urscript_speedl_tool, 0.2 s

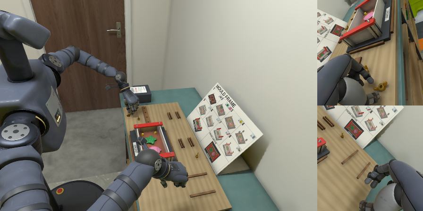R 94 662 397, 0 100 0, 90 0 43, 33, tips 15 23 124, 24 71 125, 6 71 126, -10 40 66, -21 39 59. L -116 803 942, 7 99 -8, -68 10 73, 8, tips 15 -30 124, 15 -63 125, 6 -44 75, -10 -40 66, -22 -39 60. Base. Camera 847, 4 62 79, 100 -7 0

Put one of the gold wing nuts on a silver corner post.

speedl(in_tool([0.000, 0.000, 0.000, 0.00, 0.00, 0.00]), a=5) # right
rq_move(166) # right
set_thumb([0.000, 0.000, 0.000]) # right
set_index([0.000, 0.000, 0.000]) # right
set_middle([0.000, 0.000, 0.000]) # right
set_ring([0.000, 0.000, 0.000]) # right
set_little([0.000, 0.000, 0.000]) # right
speedl(in_tool([0.000, 0.006, 0.039, 0.00, 0.00, 0.00]), a=5) # left
rq_move(231) # left
set_thumb([0.000, 0.000, 0.000]) # left
set_index([0.000, 0.000, 0.000]) # left
set_middle([0.000, 0.000, 0.000]) # left
set_ring([0.000, 0.000, 0.000]) # left
set_little([0.000, 0.000, 0.000]) # left
set_base([0.000, 0.000, 0.00])
